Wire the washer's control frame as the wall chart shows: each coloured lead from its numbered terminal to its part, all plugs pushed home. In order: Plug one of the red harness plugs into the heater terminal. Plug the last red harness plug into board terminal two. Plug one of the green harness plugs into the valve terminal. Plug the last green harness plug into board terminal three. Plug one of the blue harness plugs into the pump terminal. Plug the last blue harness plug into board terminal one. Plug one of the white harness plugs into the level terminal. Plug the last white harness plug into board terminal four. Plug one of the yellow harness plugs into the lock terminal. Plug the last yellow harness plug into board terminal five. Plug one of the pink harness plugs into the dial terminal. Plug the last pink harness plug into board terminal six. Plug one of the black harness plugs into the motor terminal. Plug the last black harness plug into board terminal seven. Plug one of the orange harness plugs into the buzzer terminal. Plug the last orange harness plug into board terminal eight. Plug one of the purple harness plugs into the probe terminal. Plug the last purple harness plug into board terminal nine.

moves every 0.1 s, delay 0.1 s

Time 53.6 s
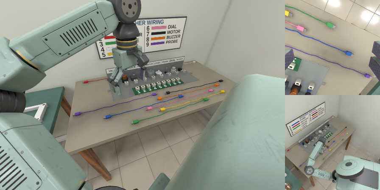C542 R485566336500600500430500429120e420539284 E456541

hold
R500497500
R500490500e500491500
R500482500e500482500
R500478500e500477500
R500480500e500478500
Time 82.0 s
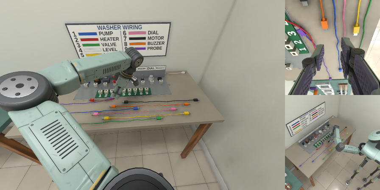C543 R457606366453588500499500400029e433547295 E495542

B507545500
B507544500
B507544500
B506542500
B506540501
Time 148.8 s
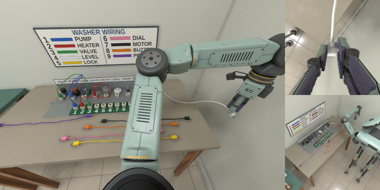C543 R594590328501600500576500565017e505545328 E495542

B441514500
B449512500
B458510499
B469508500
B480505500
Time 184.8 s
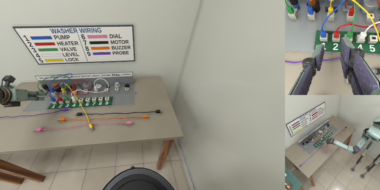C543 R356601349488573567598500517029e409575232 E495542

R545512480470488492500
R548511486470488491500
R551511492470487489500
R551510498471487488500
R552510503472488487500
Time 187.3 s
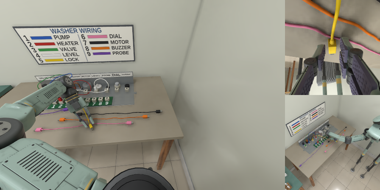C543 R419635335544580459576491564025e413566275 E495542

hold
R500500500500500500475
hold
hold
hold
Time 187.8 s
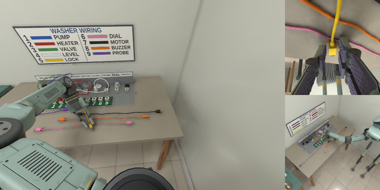C543 R419635335544580459576491564018e413566275 E495542

hold
hold
hold
hold
hold
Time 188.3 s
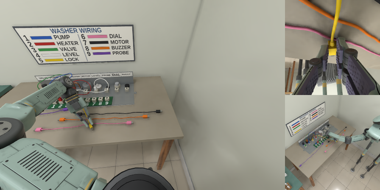C543 R419635335544580459576491564013e413566275 E495542

hold
R499487502504498503500
R498474504508495507500
R496467506514490513500
R494469508518485519500e500465455
R492473510520483523500e498478452
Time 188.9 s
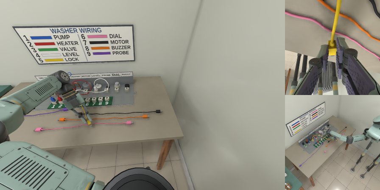C543 R419628336539586468574492567013e414557267 E495542

R492477511519483524500e497491457
R490481512517483525500e497499468
R488483515515482527500e497504480
R487486517513482528500e497507495
R486488518511482528500e499504509
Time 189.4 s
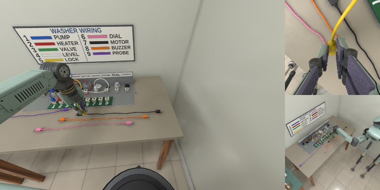C543 R413615343494600508550496587013e413551248 E495542

R484490520509481529500e501502523
R482491523508480530500e503503536
R481494528505481530500e507504550
R481495536504482529500e514501562
R481497547502485524500
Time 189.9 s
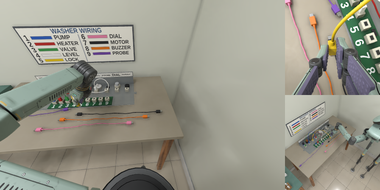C543 R404609354442581510518501598013e413554262 E495542

R481501553501489518500
R482512551500493512500e525513558
R484522543500497507500e521516544
R488526526500499503500
R491524512
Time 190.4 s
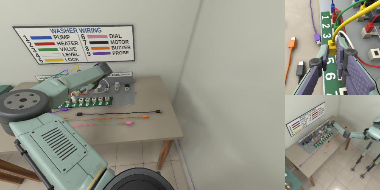C543 R394613379420560498499502600013e424559293 E495542

R495515503
hold
R500501499
hold
hold
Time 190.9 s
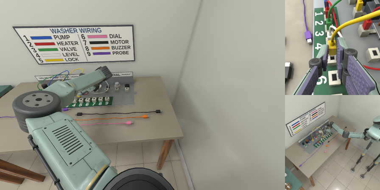C543 R392620382420560498499502600013e425563297 E495542

hold
R501504500501498499500
R502509500502496498500
R500510500
R498509500
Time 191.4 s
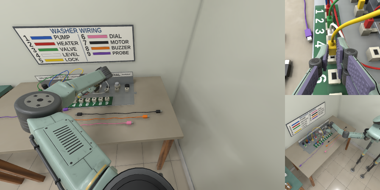C543 R392622382421561497496501600013e425564297 E495542

R497507500500499500500
R497507500
R499508500500500500500
R500510500
R500511500
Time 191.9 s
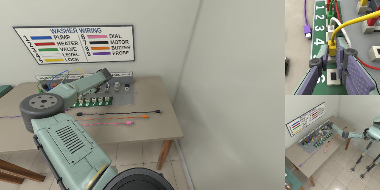C543 R391625382421561496495500600013e425567299 E495542

R500511500500500498500
R500513500
R500515500
R500515500500500496500
R500517500
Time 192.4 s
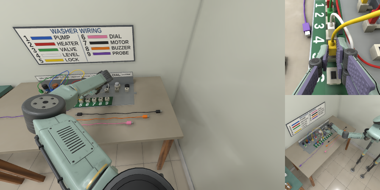C543 R391627382420560496495500600013e425568299 E495542

R499517500499501496500
hold
hold
R499509500499501498500
R499503500499501499512
R499502500
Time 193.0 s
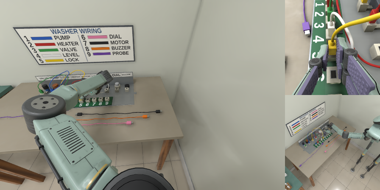C543 R392627383420560496495499600013e425568299 E495542

R499502500499500499500
R499499500
R502498500500500499500
R512495500500500493500
R524489500500500486500
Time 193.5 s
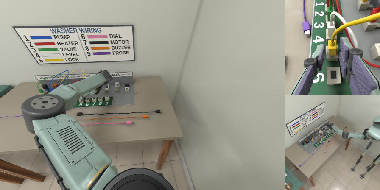C543 R392627382421561496495500600025e425568298 E495542

R532474497500500483500
R534460490500500482500
R524455474501500487500
R512458458500500493500
R508471446500500495500
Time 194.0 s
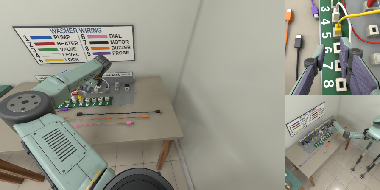C543 R406612377440580497495500600025e423559291 E495542

R512483440500499493504
R524494444499498485500
R537500454499498476500
R546506466500498471500e488512470
R550510476500498469500e491512477
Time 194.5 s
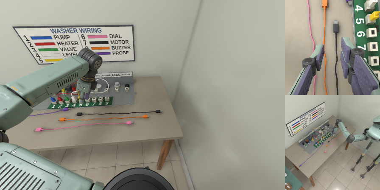C543 R418604350459591498495499600029e414554266 E495542

R554511481500498467500e491520483
R554512485501497467500e489533486
R556515487501497468500
R555517489501498470500
R551524492502498473500
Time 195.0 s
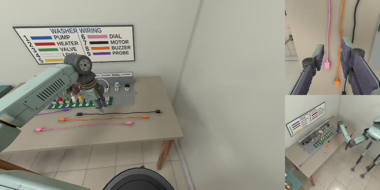C543 R446610341514599502491500600029e409567256 E495542

R543529495502499478500
R531528497501499485500
R520524499500499492500
R510514500500500496500
hold
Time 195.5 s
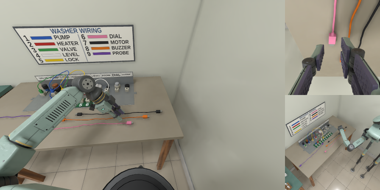C543 R466623339546589505489500599029e407586252 E495542

hold
hold
R506505501500502500500
R511511501500504499500
R514517502500505499500e502513510
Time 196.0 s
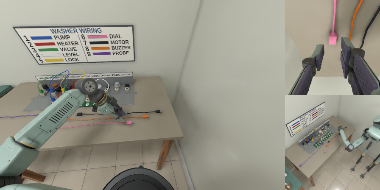C543 R469625339547588504491500600029e408588253 E495542

R512518502500504499500
R508518501
R503517500
R501513499
R500509500
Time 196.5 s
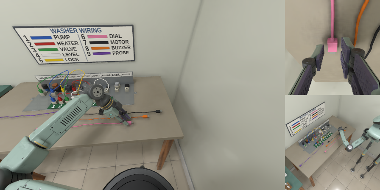C543 R473634340549587502496500600029e408593256 E495542

hold
R500501500
R500500500500500500471
hold
hold
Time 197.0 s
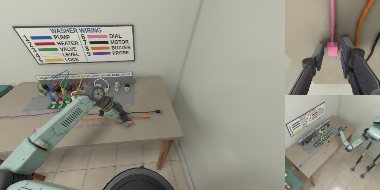C543 R473636340549587502496500600029e408595256 E495542

hold
hold
hold
hold
hold
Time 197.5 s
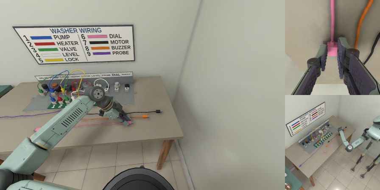C543 R473636340549587502496500600017e408595256 E495542

hold
hold
R499488501500504504500
R497475502501508508500
R494470504502514515500
R492472507503519521500
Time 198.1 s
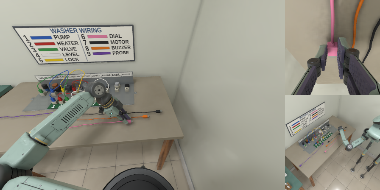C543 R472631340544590500501500600017e408589259 E495542

R491476508505522524500
R491478509507523524500e510462524
R490482510509522523500e509471517
R488484512511522522500
R487486513513523521500
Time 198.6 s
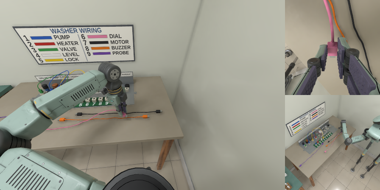C543 R467618344503600500540499592017e412568272 E495542

R487487514514522520500
R486488516516522519500
R485489518518523518500
R484490519520523516500
R484491519520522513500
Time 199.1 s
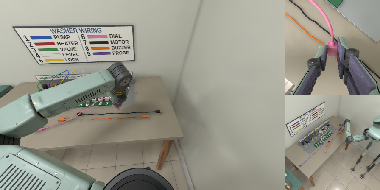C543 R460611352472590532575499567017e413560268 E495542

R484492523521523511500
R485493529522522510500
R485493537522521508500
R486493545520519506500
R487495554517516504500e497532502
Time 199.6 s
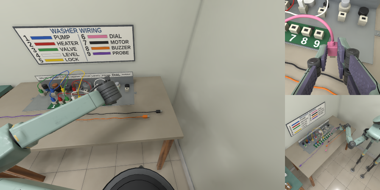C543 R452607364475567570594499535017e408570252 E495542

R490498559512511501500e501524522
R493505562508507500500e504517535
R495512559505504500500e507516541
R496522550503502500500
R496531539502501499500
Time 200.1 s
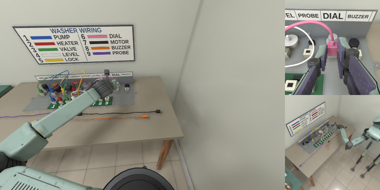C543 R446607397489547588599500512017e409582264 E495542

R498532523502501499500
R499528512e504519508
R500516504
R500506501
hold
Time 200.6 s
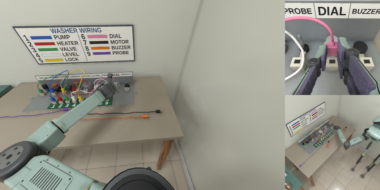C543 R444620409491545589599499510017e411592272 E495542

R500501500
hold
R500504498497499501500
R499508497494499501500
R500509499
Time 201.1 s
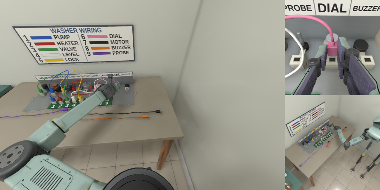C543 R444621408490548587599500511017e411592273 E495542

R500508503498500501500
R499508504
R499508503
R500508501
R500509500
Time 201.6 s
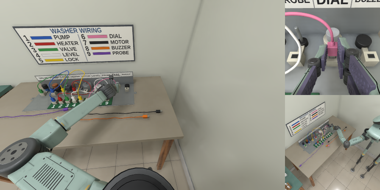C543 R444625409490550586599501511017e412591275 E495542

R500511500
R500512500498500499500
R500513500
R500516500
R500518500496499499500e501497504
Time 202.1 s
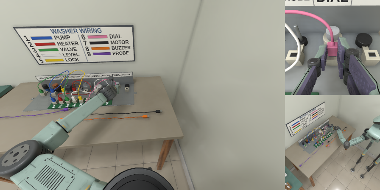C543 R444627409490548587599501511017e412594275 E495542

R500520500495499499500e501497504
R500516501495500500500
hold
hold
R500515501
R500509501497500499500
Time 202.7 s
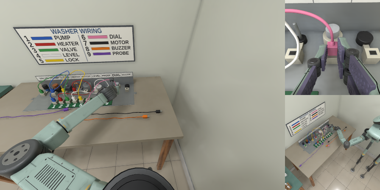C543 R444628409490549586599502511017e412594275 E495542

R500503501499500499512
R500502501
hold
hold
R500498498
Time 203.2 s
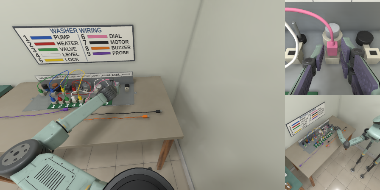C543 R444628409490550586599501511029e412594274 E495542

R501490489
R502476480
R502458475e492472480
R502448473
R504452463499500500500e493462470
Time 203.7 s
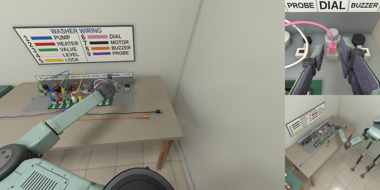C543 R445616400490550586599501511029e410588268 E495542

R505462451497500500500e494466461
R505475442494500500500e496470454
R504484436491500499500e499469448
R498494439484502499500e505463453
R488500443477505499500e509462457
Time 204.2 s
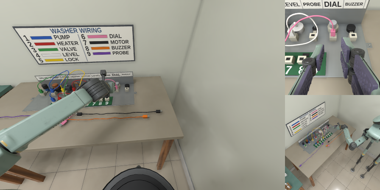C543 R448600372490559581599501511029e408570247 E495542

R476505452472509499500e509471470
R465509461470511499500e505485487
R459510469470513501500
R456512476470514502500
R452512483470514504500
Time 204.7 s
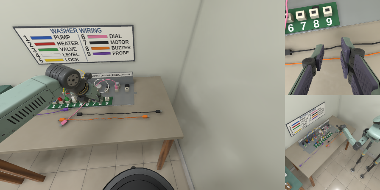C543 R432604350501590543600502492029e412558235 E495542

R450511490470514505500
R448511499471513507500
R448510506472513508500
R447512509473513510500
R447515510474512511500
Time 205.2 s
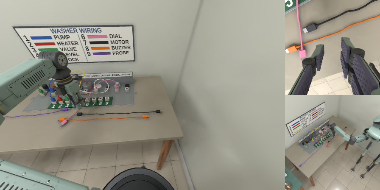C543 R405610347497600491594500467029e413553259 E495542

R453521506477511512500
R462526501482510511500
R473526496487507508500
R483523493492504506500
R492514495
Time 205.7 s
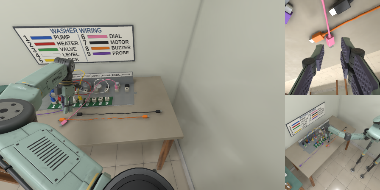C543 R386621347479589460588499452029e419558283 E495542

R497505498499501501500
hold
hold
R497505495502497503503
R494509490503494506500
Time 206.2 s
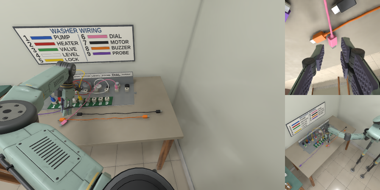C543 R384624346477588459587500451029e419560284 E495542

R493513487503493507500
R494516488503494506500
R495518491502496504500
R497518496
R499514499
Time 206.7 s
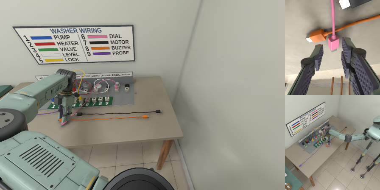C543 R381632341472588461591511460032e416561278 E495542

R500509500
R500504500
hold
hold
R500502500500500499468
hold
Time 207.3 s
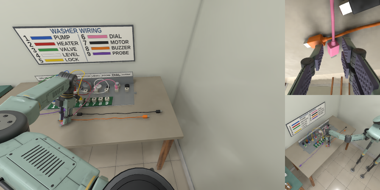C543 R381635341472587461591512460032e415563278 E495542

hold
hold
hold
hold
hold
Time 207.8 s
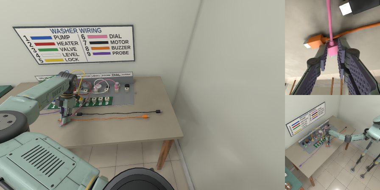C543 R381635341472588461591511460017e415563278 E495542

hold
hold
hold
R501490500504500498500
R503477501509499496500
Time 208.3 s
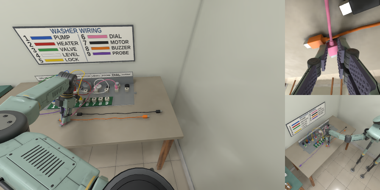C543 R381635341472588461591511460016e415563278 E495542

R505468504519499492500
R507468507527498489500
R508472508531497488500
R510476509532497488500
R512480511532498489500
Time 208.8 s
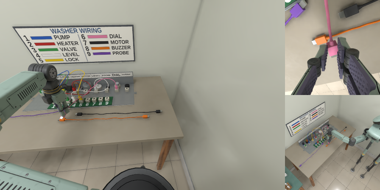C543 R384619344487599501594513469016e412557258 E495542

R514482513533498489500
R516486514532497489500
R518489516533497489500e497546457
R521492520534497490500
R517495517526498492500
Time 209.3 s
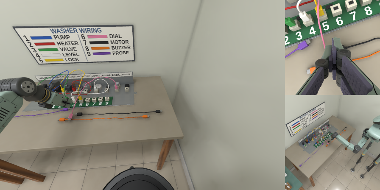C543 R391612350501586552597512480000e409572231 E495542

R508497509
R502500502503500499500
hold
R500501500
hold
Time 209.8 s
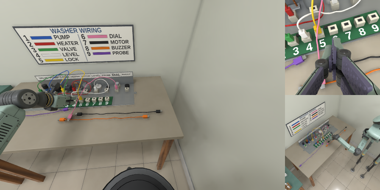C543 R396610355504571570598510484000e410583224 E495542

R500500500
R500498497498500500534
R500492489493500502500
R498490483485500503500
R495494482476500504500
R492500485469500505500
